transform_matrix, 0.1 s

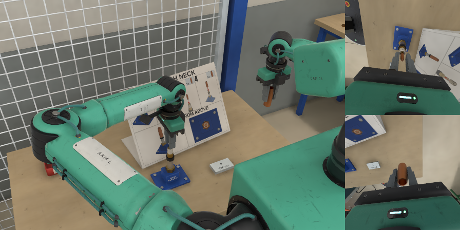R 601 -333 236, -1 0 -100, 0 -100 0, 26. L 585 72 182, 1 0 -100, 100 1 1, 19. Base. Camera -156 415 938, 71 -34 -62, -43 -90 0
right matrix: 1.000 -0.002 -0.005 0.601 -0.002 -1.000 -0.005 -0.333 -0.005 0.005 -1.000 0.236; gripper: 0.026
left matrix: -0.009 1.000 0.005 0.585 1.000 0.009 -0.004 0.072 -0.004 0.005 -1.000 0.182; gripper: 0.019
base: 0.000 0.000 0.000

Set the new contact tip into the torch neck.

right matrix: 1.000 -0.002 -0.005 0.601 -0.002 -1.000 -0.007 -0.333 -0.005 0.007 -1.000 0.236; gripper: 0.001
left matrix: -0.462 0.887 0.006 0.585 0.887 0.462 -0.001 0.072 -0.003 0.005 -1.000 0.182
